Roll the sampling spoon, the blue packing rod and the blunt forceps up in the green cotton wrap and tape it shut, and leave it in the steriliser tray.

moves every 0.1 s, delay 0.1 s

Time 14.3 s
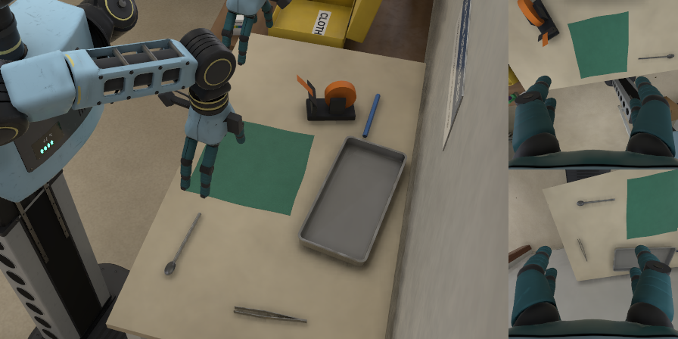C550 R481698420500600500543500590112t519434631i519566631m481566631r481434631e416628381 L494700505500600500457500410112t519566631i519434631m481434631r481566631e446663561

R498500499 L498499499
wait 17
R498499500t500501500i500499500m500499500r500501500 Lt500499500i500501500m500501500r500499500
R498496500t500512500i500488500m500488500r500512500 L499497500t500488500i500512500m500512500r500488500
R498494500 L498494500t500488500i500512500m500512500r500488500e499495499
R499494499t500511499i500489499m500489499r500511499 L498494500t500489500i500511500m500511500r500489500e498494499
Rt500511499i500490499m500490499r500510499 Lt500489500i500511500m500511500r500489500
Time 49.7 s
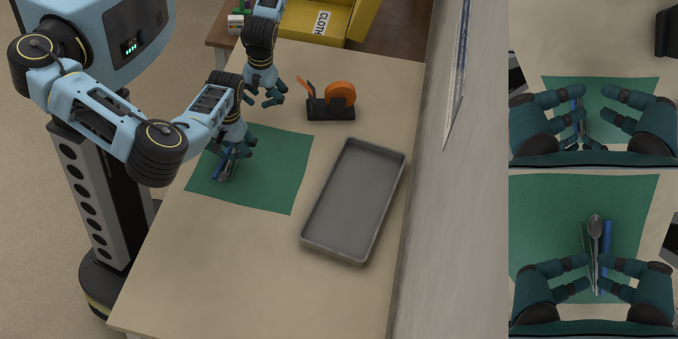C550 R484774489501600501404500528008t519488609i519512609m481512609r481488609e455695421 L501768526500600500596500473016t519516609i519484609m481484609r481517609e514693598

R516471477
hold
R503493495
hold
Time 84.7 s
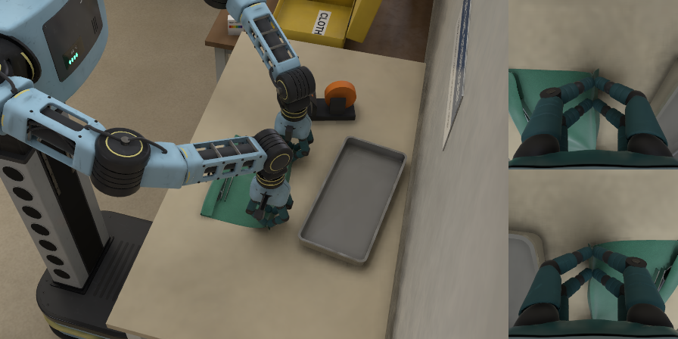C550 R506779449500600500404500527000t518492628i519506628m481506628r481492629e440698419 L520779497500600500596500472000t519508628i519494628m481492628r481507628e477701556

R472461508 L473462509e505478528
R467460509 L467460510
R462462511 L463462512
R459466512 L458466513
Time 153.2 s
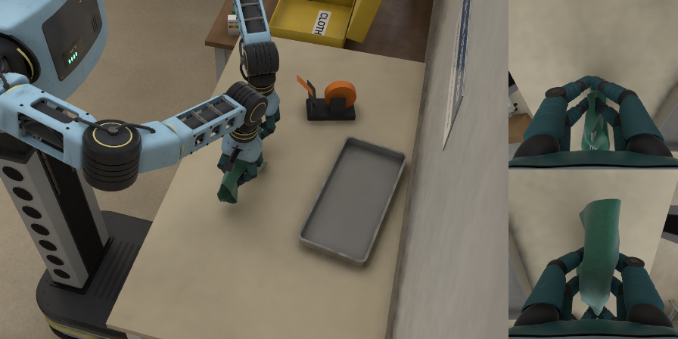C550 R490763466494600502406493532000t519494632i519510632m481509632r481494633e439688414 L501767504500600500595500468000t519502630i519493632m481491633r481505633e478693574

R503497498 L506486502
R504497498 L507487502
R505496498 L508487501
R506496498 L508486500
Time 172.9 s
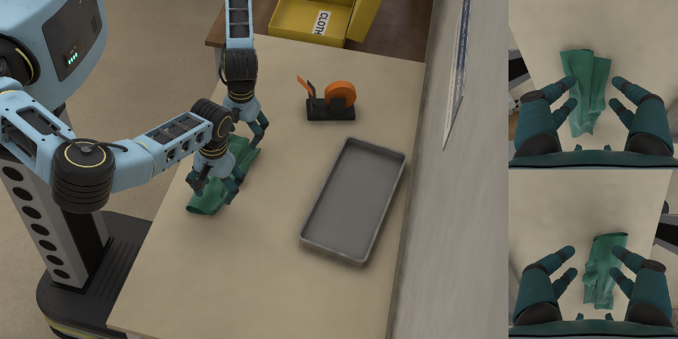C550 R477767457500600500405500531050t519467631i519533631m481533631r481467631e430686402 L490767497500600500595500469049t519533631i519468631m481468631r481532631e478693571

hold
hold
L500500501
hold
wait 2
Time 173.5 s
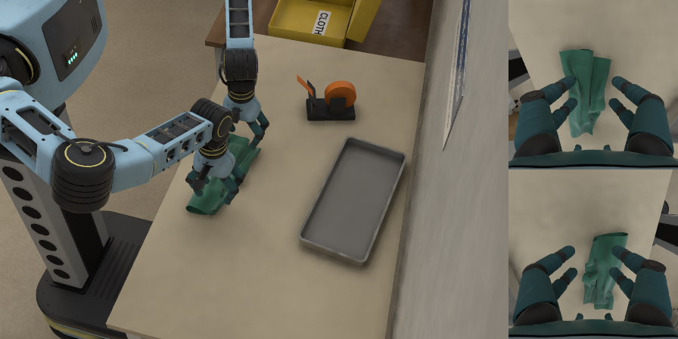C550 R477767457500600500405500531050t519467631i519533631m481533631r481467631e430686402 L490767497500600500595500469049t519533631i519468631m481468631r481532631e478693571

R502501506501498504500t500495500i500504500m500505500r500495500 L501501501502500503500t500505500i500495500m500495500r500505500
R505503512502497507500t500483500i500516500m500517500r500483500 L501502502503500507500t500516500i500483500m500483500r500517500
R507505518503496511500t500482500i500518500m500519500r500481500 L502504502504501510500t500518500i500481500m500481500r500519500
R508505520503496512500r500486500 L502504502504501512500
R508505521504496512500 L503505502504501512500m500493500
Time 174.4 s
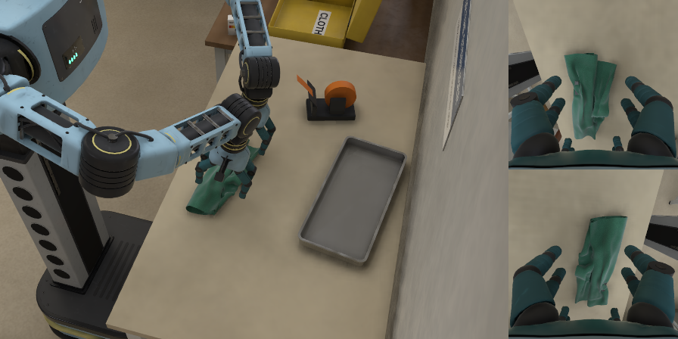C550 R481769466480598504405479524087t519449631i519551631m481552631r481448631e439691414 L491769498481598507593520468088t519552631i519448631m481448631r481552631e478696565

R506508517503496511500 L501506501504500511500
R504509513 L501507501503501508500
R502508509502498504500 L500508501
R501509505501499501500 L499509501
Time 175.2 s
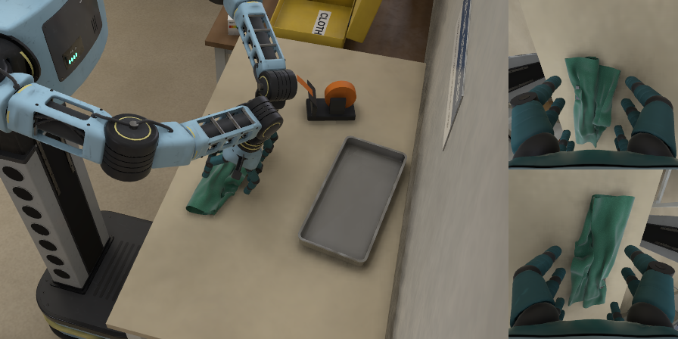C550 R483775473466594507408465518087t519449631i519551631m481552631r481448631e443698427 L492775499468594511589534469088t519552631i519448631m481448631r481552631e477700559

R499511500 L499510500
L499508500
hold
hold
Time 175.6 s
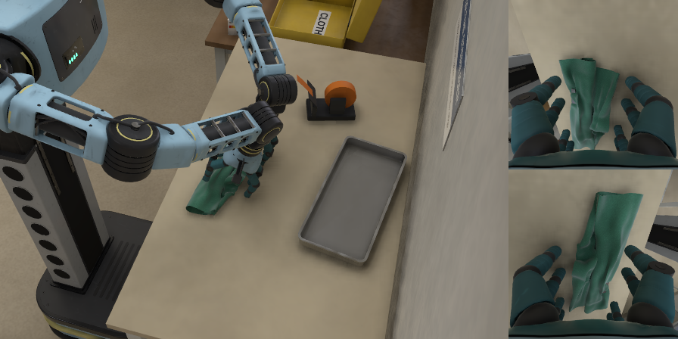C550 R483778473466594507408465518087t519449631i519551631m481552631r481448631e443699428 L492778499468594511589534469088t519552631i519448631m481448631r481552631e477702558

hold
R499500500
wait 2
R494500500
R489500501500500499500
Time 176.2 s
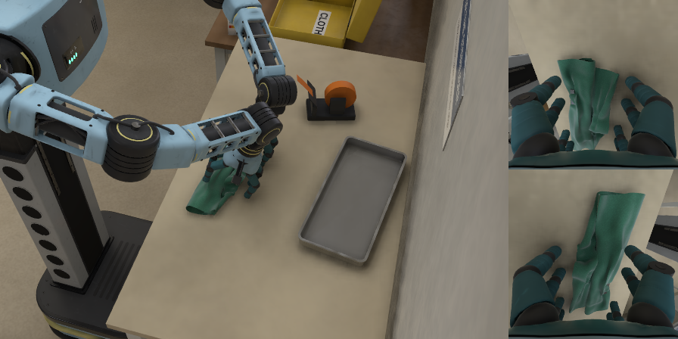C550 R483778473466594507408466518087t519449631i519551631m481552631r481448631e443699428 L492778499468594511589534469088t519552631i519448631m481448631r481552631e477702558

R485500502
R484500503
R484500503500500499500
R484500503499500498500m500499500
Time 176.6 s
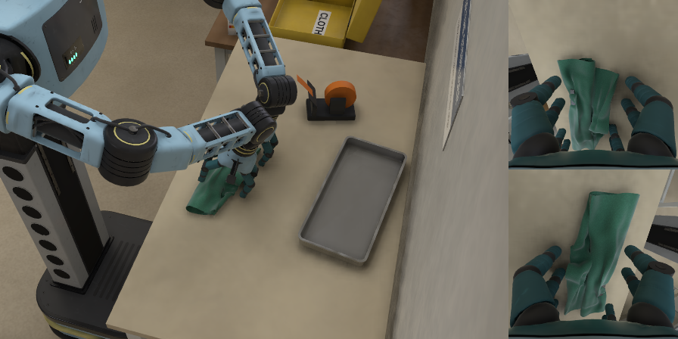C550 R479779474468594507407467518087t519449631i519551631m481552631r481448631e442699424 L492778499468594511589534469088t519552631i519448631m481448631r481552631e477702558

R486500502498502493500t500505501i500493501m500492501r500508501
R488500502497503488500t500512501i500482501m500481501r500518501e495488483
R489500502496504483500t500523499i500466497m500465497r500535497 Lt499500499
R489500502495504481500t500534493i500451486m500451486r500549486
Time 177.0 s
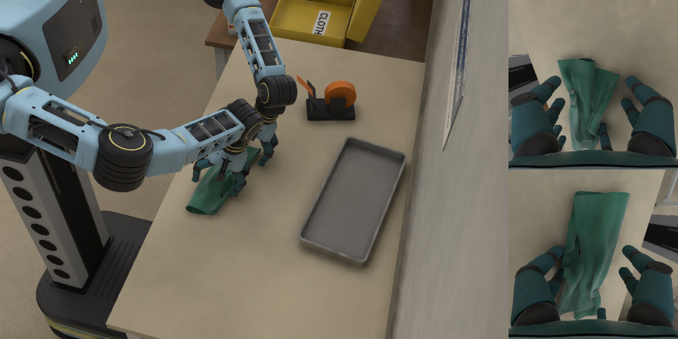C550 R476779474476597505405475521068t519457632i519541632m481540632r481459632e440696419 L492778499468594511589534469088t519552631i519448631m481448631r481552631e477702558

R490500501495504480500t500532490i500459483m500459483r500542483
R492500501495504481500t500523492i500474487m500474487r500526487 Lt500500501
R494500500495504482500t500503500i500499499m500496498r500504498 Lt501500501
R494500500495504482500t500493504i500513506m500508503r500493503
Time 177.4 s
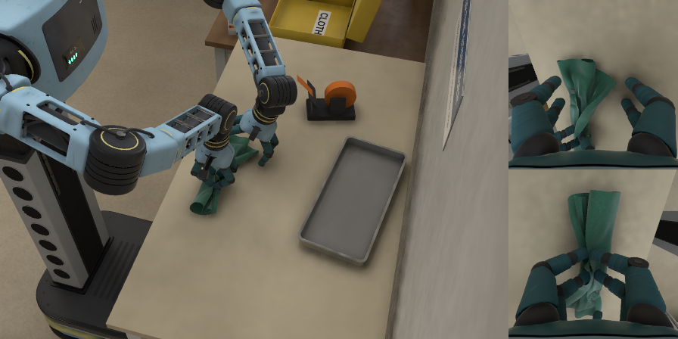C550 R474779474495600501403495525000t519487625i519502621m481508624r481492625e439692415 L492779499468594511589534469088t518552631i519448631m481448631r481552631e477702558

R494500500495504482500t500474505i500535509m500530506r500470506
R494500501495504483500t500473504i500535508m500534506r500466506
R496500501497503488500i500526504m500526503r500475503
R498501501498502493500i500515501m500516501
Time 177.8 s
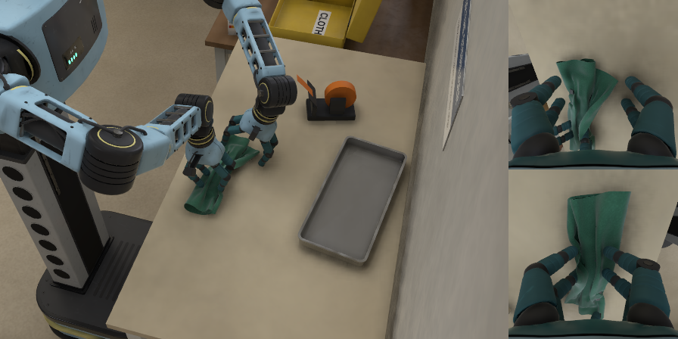C550 R472779474516599495406517530053t519463631i519532631m481533631r481466631e439690414 L492778499468594511589534469088t519552631i519448631m481448631r481552631e477702558

Ri500506500m500505500
Ri500502500m500501500r500499500
Rm500499500
hold
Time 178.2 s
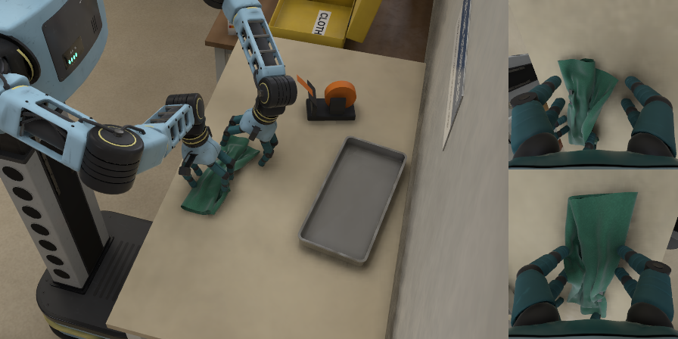C550 R472780474520598493407521531065t519459631i519541631m481542631r481460631e439690414 L492778499468594511589534469087t519552631i519448631m481448631r481552631e477702558

hold
hold
Lt499501499
hold
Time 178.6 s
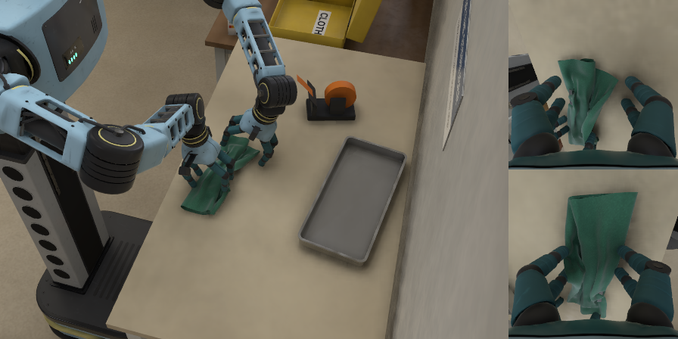C550 R472779474520598493407521531065t519459631i519541631m481541631r481460631e439690414 L492778499468594511589534469087t519552631i519448631m481448631r481552631e477702558

hold
hold
Lt501500500
hold
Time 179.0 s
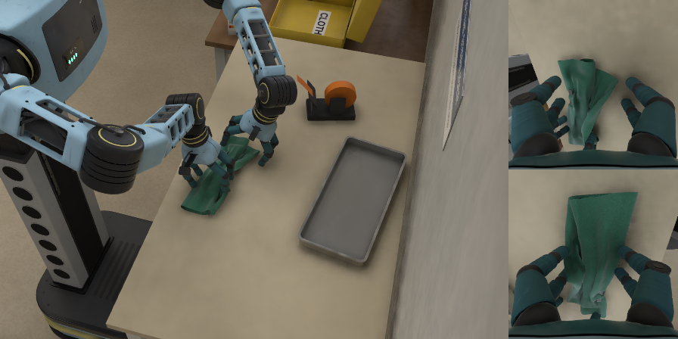C550 R472779474520598493407521530065t519459631i519541631m481541631r481460631e439690414 L492779499468594511589534469088t518553630i519448631m481448631r481552631e477702558

hold
hold
hold
R497499501500500498500t500503500i500498500m500497500r500502500
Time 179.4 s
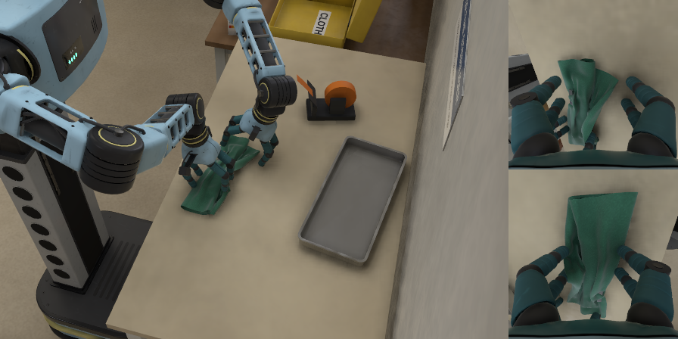C550 R472779474520598493407521530065t519459631i519541631m481541631r481460631e439690414 L492779499468594511589534469088t519553630i519448631m481448631r481552631e477702558

R496499501499500497500t500506500i500493500m500492500r500508500
R496499501498500495500t500504500i500496500m500495500r500504500
R496499502498500495500t500509500i500487499m500487499r500513499
R496499502498500494500t500503500i500497500m500498500r500502500
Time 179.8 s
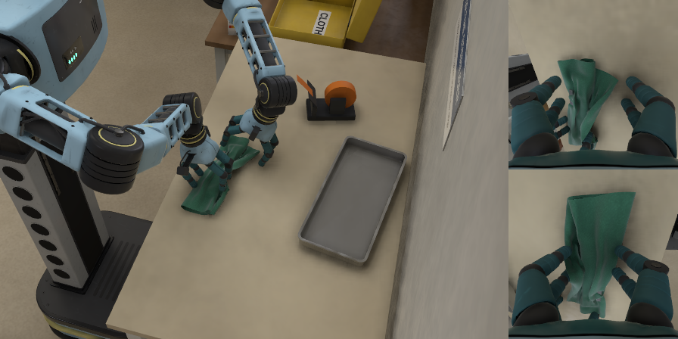C550 R472779475523597492408524530056t519464631i519536631m481535631r481465631e439690414 L492778499468594511589534469088t519553630i519448631m481448631r481552631e477702558

R495499502498500495500t500509499i500488498m500488498r500513498
R495499502498500494500t500501500i500499500m500500501r500501500
R495499502498500494500t500506499i500490498m500490498r500510498
R495499502498500493500t500499501i500500501m500501501r500499501
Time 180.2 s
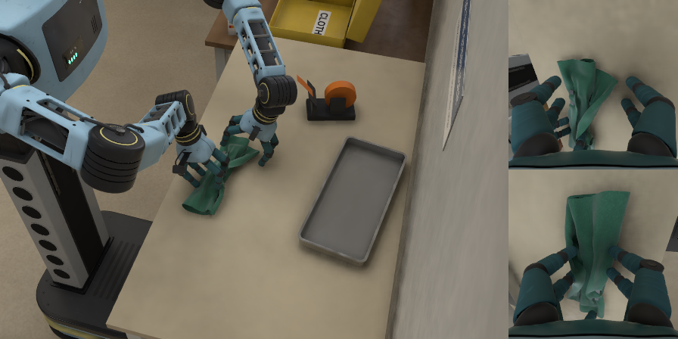C550 R471779475528596491409530530041t519471630i519528630m481527630r481473630e439691415 L492779499468594511589534469088t519553630i519448631m481448631r481552631e477702558

R495499502497500493500t500506500i500491499m500491499r500508499
R495499502497500492500t500515496i500479493m500479493r500521493
R495499502497500493500t500524491i500467485m500467485r500533485
Rt500517495i500477491m500477491r500523491
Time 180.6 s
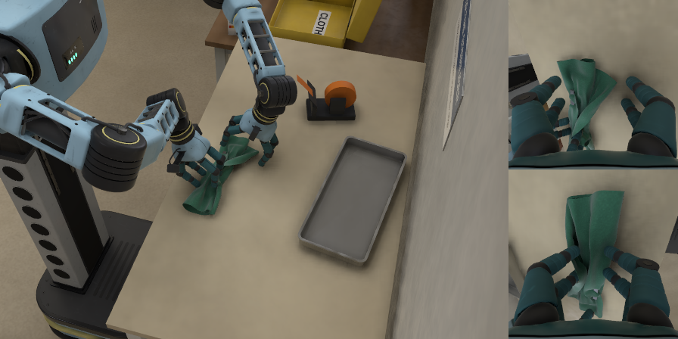C550 R470779476536592488412538529015t519482628i519513627m481513627r481487627e440692416 L492779499468594511589534469088t519553630i519448631m481448631r481552631e477702558

R497500501499500497500t500505500i500494499m500494499r500507499
Rt500500502i500502503m500498501r500502501
Rt500499502i500503503m500500502r500500502
Rt500498502i500504503m500501502r500499502
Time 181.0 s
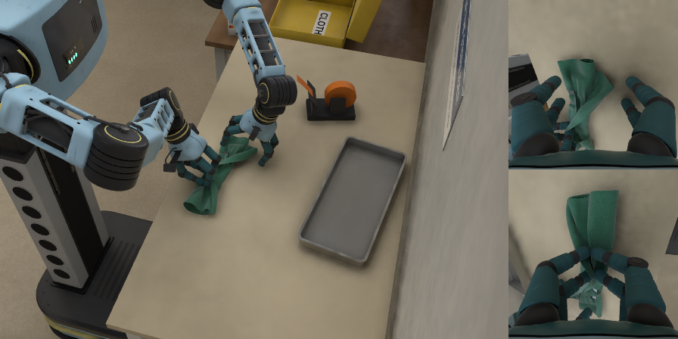C550 R469779476539591487414541528000t519489627i519505625m481508626r481493626e440692417 L492779499468594511589534469088t519553630i519448631m481448631r481552631e477702558

Rt500498502i500505503m500502502r500498502
Rm500503502r500498502
Rt500499501i500503502r500498502
Ri500503502
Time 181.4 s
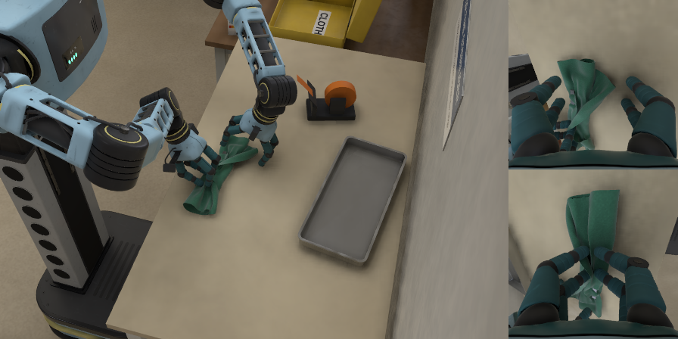C550 R469779476539591487414542528007t519487630i519509629m481510629r481491629e440692417 L492779499468594511589534469088t519553630i519448631m481448631r481552631e477702558

Rr500499501
Rm500501501
Rr500499500
Rm500501501
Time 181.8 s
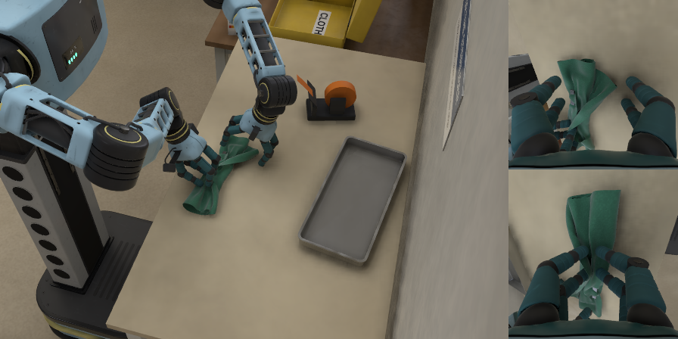C550 R469779476539591487414542528009t519486630i519511630m481511630r481489630e440692417 L492778499468594511589534469088t519553630i519448631m481448631r481552631e477702558

hold
Rm500501500
Ri500502501
hold
Rt500499501
Rr500499501
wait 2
Rt500501500
Rr500501500 L499499500500501500500
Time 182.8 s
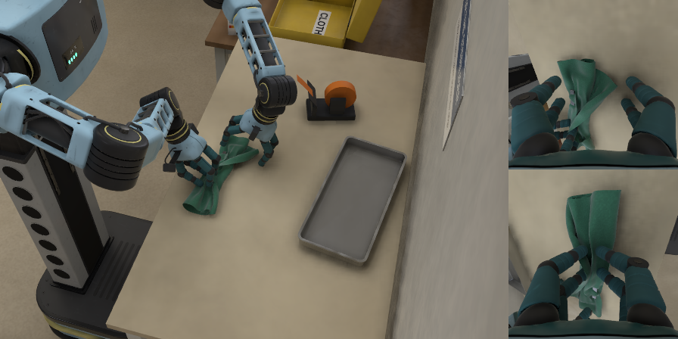C550 R469779476539591487414542528010t519485631i519511630m481513630r481487631e440692417 L492779499468594511589534469088t519553630i519448631m481448631r481552631e477702558

L499499499500507500500
Ri500501501 L499499498500514500500
L499499496500520500500
Rm500499501 L499499496500523500500
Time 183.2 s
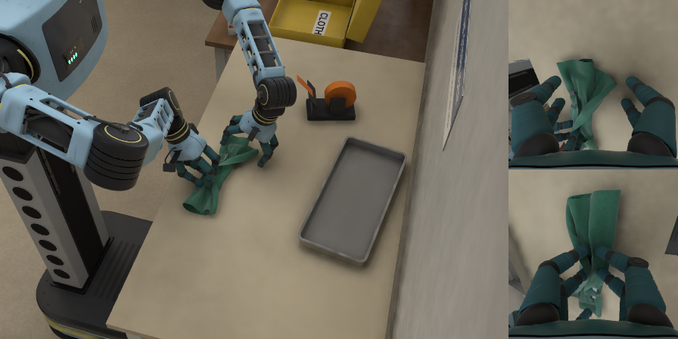C550 R469779476539591487414542528009t519486631i519511630m481513630r481488631e440692417 L492778499469594514586534462088t519553630i519448631m481448631r481552631e477702557

L499498495500525500500
Rt500501500 L499498496500525500500
Rm500499500r500501500 L499498495500525499500
Ri500501501 L499498496500525499500
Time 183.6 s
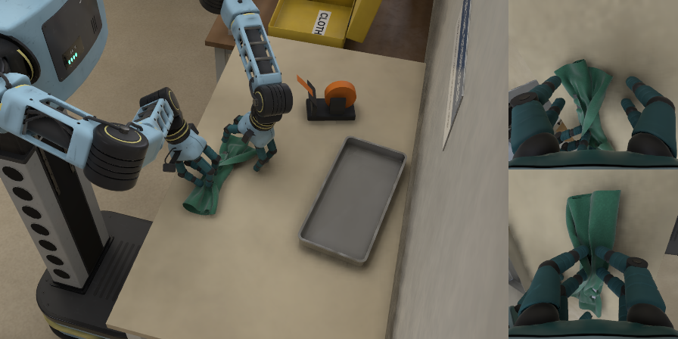C550 R469779476539591487414542528008t519486631i519510630m481512631r481488631e440692417 L492778497473594521573534440088t519553630i519448631m481448631r481552631e477701552

L498499495500525499500
Rt500501500r500501500 L499499496500525500500
L498499495500524500500
Rm500499500 L498499496500524500500
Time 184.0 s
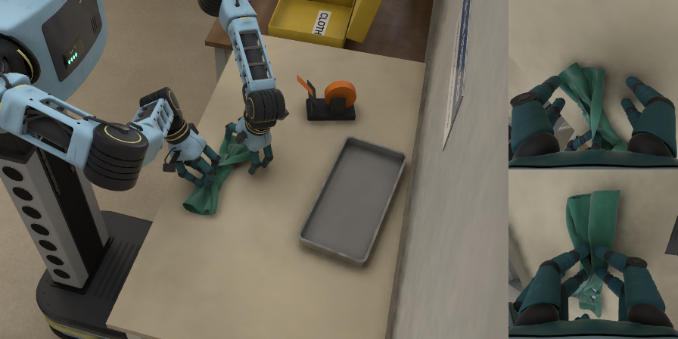C550 R469779476539591487414542528006t519488631i519510630m481512631r481489631e440692417 L492778496481594528551534421088t519553630i519448631m481448631r481552631e476700548

Ri500501501r500501500 L495499499500520500500
L491500503500515500500
Rt500501500m500499500 L487500507500511500500
Ri500501500 L486501508500508500500
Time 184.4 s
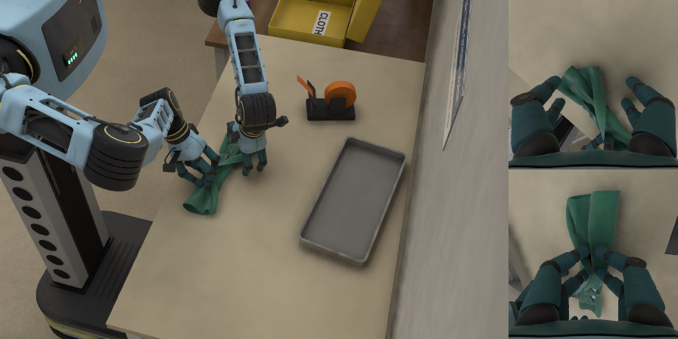C550 R469779476539591487414542528006t519488631i519509631m481511631r481490631e440692417 L491778496486594531537534413088t519553630i519448631m481448631r481552631e476700547

Rr500501500 L489500510500506500500
Ri500501500m500499500 L493499512
Ri500500501 L497497513
L498497514
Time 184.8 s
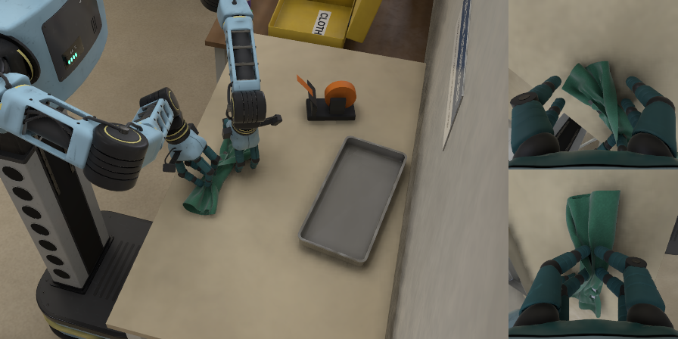C550 R469779476539591487414542528004t519489631i519509630m481510631r481491631e440692417 L488778499489594532531534411088t519553630i519448631m481448631r481552631e477699551

L498496515499499500500
Rt500501500r500501500 L497496515499497499500
Rm500499500 L496495515498496499500
L496495514498495499500
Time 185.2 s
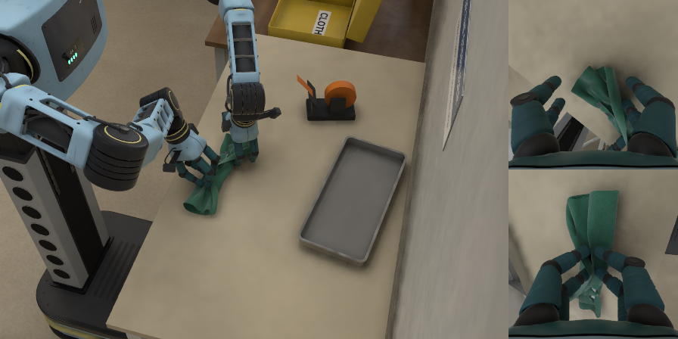C550 R469779476539591487414542528003t519489631i519508631m481510631r481491631e440692417 L487777504489595530533532411088t519553630i519448631m481448631r481552631e478698557

L497495511
Rt500501500i500500499m500499500r500501500
hold
hold
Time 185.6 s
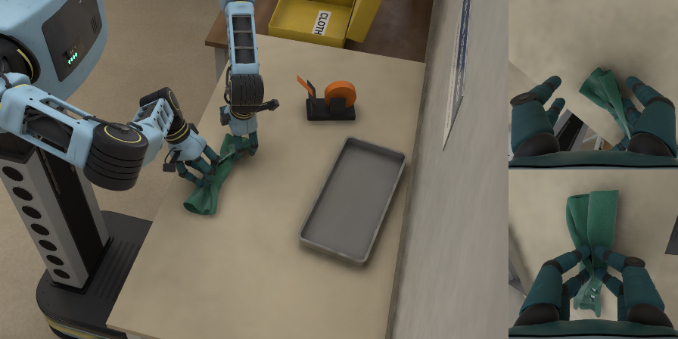C550 R469779476539591487414542528002t519490631i519508630m481509631r481492631e440692417 L487776506488595529536531412088t519553630i519448631m481448631r481552631e478697561

Ri500500501
Ri500500501
Rm500499500
hold
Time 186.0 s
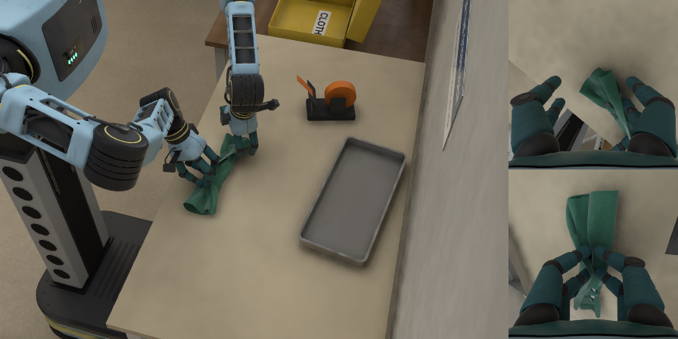C550 R469779476539591487414542528001t519490631i519508631m481509631r481492631e440692417 L487776506488595529536531412088t519553630i519448631m481448631r481552631e478697561

Rr500501500
L498500500499496501500
Rt500501500 L495500500497489502500
L493501500495482503500
Ri500499500m500498499 L491501500494478504500
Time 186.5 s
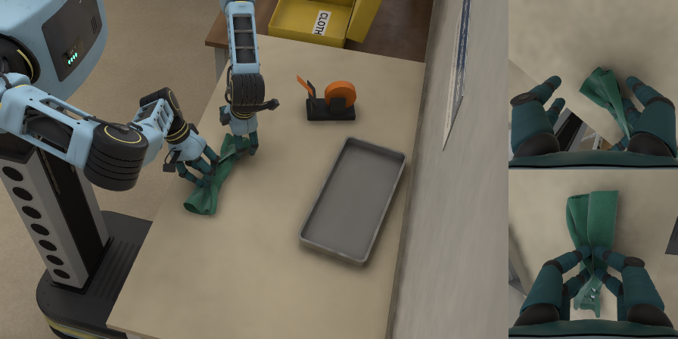C550 R469779476539591487414542528001t519491631i519508631m481509631r481492631e440692417 L486776506485595527541530414088t519553630i519448631m481448631r481552631e478697563

Rr500502499 L490501499494476505500
L490501500494475505500
L490501499494475506500
L490501500494476505500
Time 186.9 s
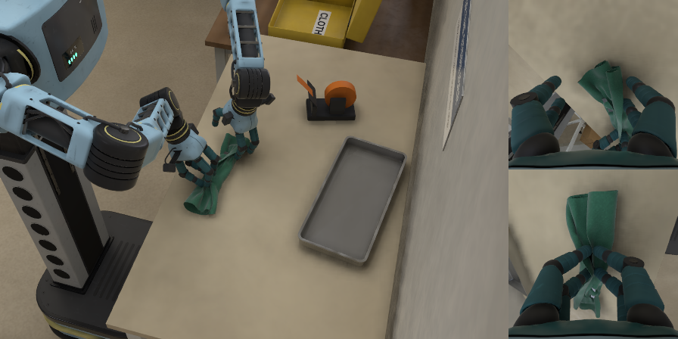C550 R469779476539591487414542528000t519491631i519507631m481509631r481492631e440692417 L484776506477596517558528423088t519553630i519448631m481448631r481552631e478699567

L490501500494476506500
L490500500493476505500
L489500500494477504500
L487498500495480502500
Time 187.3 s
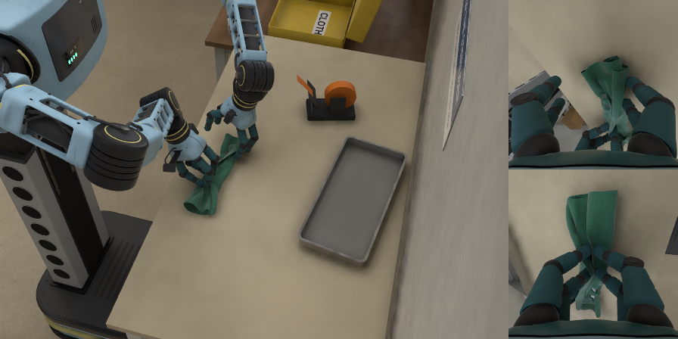C550 R469779476539591487414542528000t519491631i519507631m481509631r481492631e440692417 L481777505469595503575527439088t519553630i519448631m481448631r481552631e476701573

L486496500497483500500e497497517
Re501497501 L485495501498486498500
L486496501499488497500
L486497501499490497500t500499501
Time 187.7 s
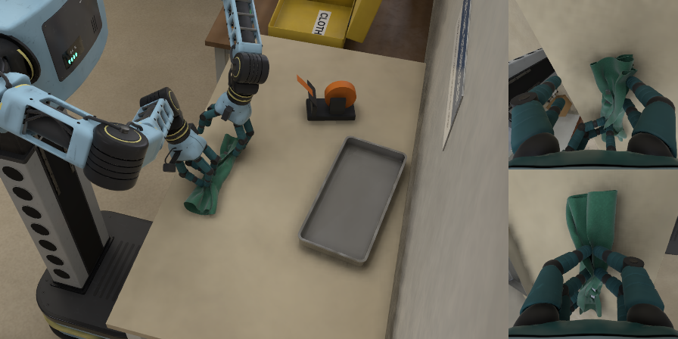C550 R469779476539591487414542528000t519491631i519507631m481509631r481492631e440692417 L477776505468595493585525454088t519553630i519448631m481448631r481552631e475701580

L486499501499491498500
L486499501499492498500
L487500501499494498500
L488500501501497498500
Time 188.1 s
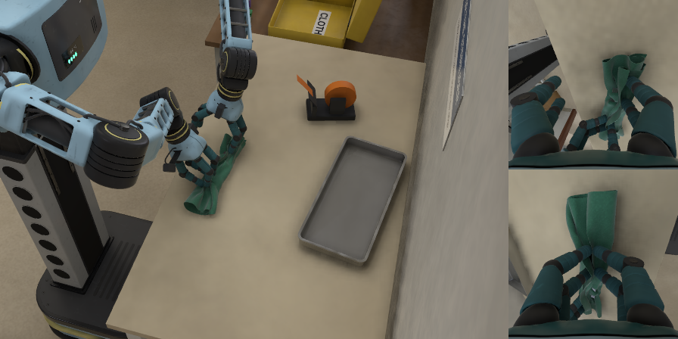C550 R469779476539591487414542528000t519491631i519507631m481509631r481492631e440691417 L473775505472595488591522463088t519552631i519448631m481448631r481552631e474700583

L489501501
L491501501503500499500
L492501501
L495500501502500499500
